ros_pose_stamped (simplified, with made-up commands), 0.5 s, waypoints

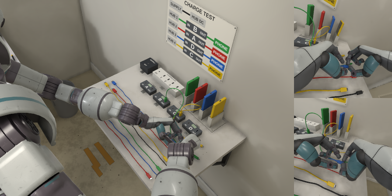R 594 -261 842, 0 34 -94, 100 -1 0, 0, tips 24 43 134, 28 70 136, 9 56 80. L 591 -225 853, 2 -85 -53, -100 -5 4, 11, tips 22 -36 153, 23 -80 155, 9 -54 93. Base. Camera 73 -696 1882, 41 55 -73, 80 -60 0
right_pose: {position: {x: 0.5937, y: -0.2611, z: 0.8423}, orientation: {x: -0.698, y: -0.694, z: -0.123, w: 0.122}}
right_gripper: {position: 0.0000}
right_thumb: {thumb_x: 0.0243, thumb_y: 0.0431, thumb_z: 0.1338}
right_index: {index_x: 0.0275, index_y: 0.0697, index_z: 0.1362}
right_middle: {middle_x: 0.0086, middle_y: 0.0559, middle_z: 0.0796}
left_pose: {position: {x: 0.5911, y: -0.2250, z: 0.8529}, orientation: {x: 0.640, y: -0.598, z: 0.337, w: 0.346}}
left_gripper: {position: 0.0111}
left_thumb: {thumb_x: 0.0216, thumb_y: -0.0358, thumb_z: 0.1531}
left_index: {index_x: 0.0231, index_y: -0.0802, index_z: 0.1546}
left_middle: {middle_x: 0.0087, middle_y: -0.0544, middle_z: 0.0927}
base: {forward: 0.0000, left: 0.0000, turn_left: 0.000}

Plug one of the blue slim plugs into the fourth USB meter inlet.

right_pose: {position: {x: 0.5938, y: -0.2609, z: 0.8418}, orientation: {x: -0.698, y: -0.694, z: -0.123, w: 0.123}}
right_gripper: {position: 0.0005}
right_thumb: {thumb_x: 0.0253, thumb_y: 0.0524, thumb_z: 0.1293}
right_index: {index_x: 0.0287, index_y: 0.0612, index_z: 0.1315}
right_middle: {middle_x: 0.0086, middle_y: 0.0560, middle_z: 0.0795}
left_pose: {position: {x: 0.5914, y: -0.2311, z: 0.8475}, orientation: {x: 0.641, y: -0.597, z: 0.337, w: 0.346}}
left_gripper: {position: 0.0114}
left_thumb: {thumb_x: 0.0217, thumb_y: -0.0355, thumb_z: 0.1535}
left_index: {index_x: 0.0232, index_y: -0.0805, index_z: 0.1549}
left_middle: {middle_x: 0.0086, middle_y: -0.0544, middle_z: 0.0931}
base: {forward: 0.0001, left: -0.0001, turn_left: 0.000}
